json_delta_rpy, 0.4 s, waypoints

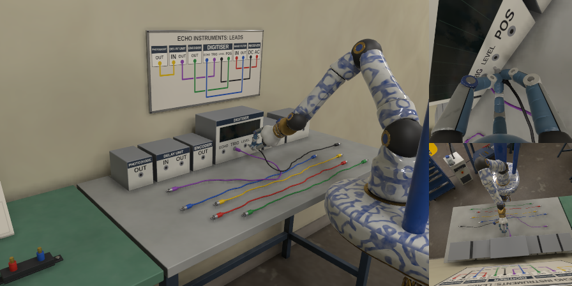R 663 -40 931, 80 3 -60, -60 -3 -80, 2, tips 0 -5 142, 11 2 145, -10 3 144. Base. Camera -330 1025 1435, 72 -61 -33, -64 -77 2

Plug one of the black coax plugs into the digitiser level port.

{"arm": {"position": {"x": 8.6, "y": -6.1, "z": -14.1}, "rotation": {"roll": -0.5, "pitch": 0.1, "yaw": -2.4}, "grip": 0.00, "thumb": {"thumb_x": 0.0, "thumb_y": 4.3, "thumb_z": -3.3}, "index": {"index_x": -16.6, "index_y": -4.4, "index_z": -9.5}, "middle": {"middle_x": 17.0, "middle_y": -5.9, "middle_z": -10.1}}, "base": {"forward": -0.1, "left": 0.0, "turn_left": 0.0}}
